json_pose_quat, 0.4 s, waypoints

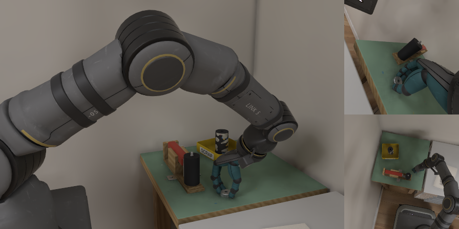R 482 114 12, 0 0 -100, -37 93 0, 18, tips 13 24 104, 20 55 105, 5 55 105. Base. Camera 166 -474 388, 30 91 -28, 95 -31 -2
{"arm": {"position": [0.482, 0.114, 0.012], "rotation": [0.002, 0.189, -0.982, 0.002], "gripper": 0.018, "thumb": [0.013, 0.024, 0.104], "index": [0.020, 0.055, 0.105], "middle": [0.005, 0.055, 0.105]}, "base": [0.000, 0.000, 0.000]}

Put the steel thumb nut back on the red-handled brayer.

{"arm": {"position": [0.476, 0.121, 0.113], "gripper": 0.004, "thumb": [0.014, 0.033, 0.101], "index": [0.019, 0.051, 0.104], "middle": [0.005, 0.050, 0.103]}}
